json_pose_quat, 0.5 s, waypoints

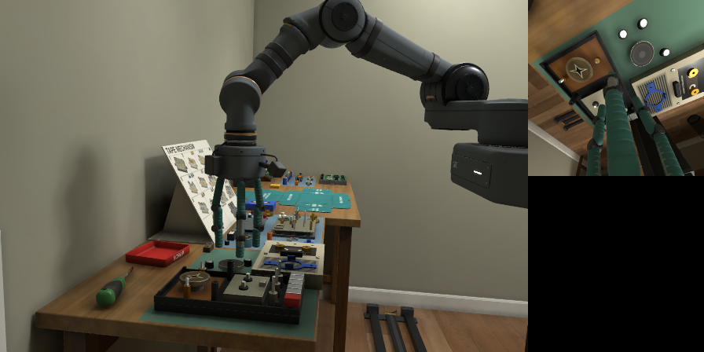R 568 11 97, 0 0 -100, 27 -96 0, 72. Base. Camera 399 845 350, 14 -98 -13, -99 -15 3
{"arm": {"position": [0.568, 0.011, 0.097], "rotation": [0.002, -0.991, -0.137, 0.002], "gripper": 0.072}, "base": [0.000, 0.000, 0.000]}

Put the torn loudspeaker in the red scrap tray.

{"arm": {"position": [0.637, 0.061, 0.081], "rotation": [0.004, -0.971, 0.241, -0.003]}}
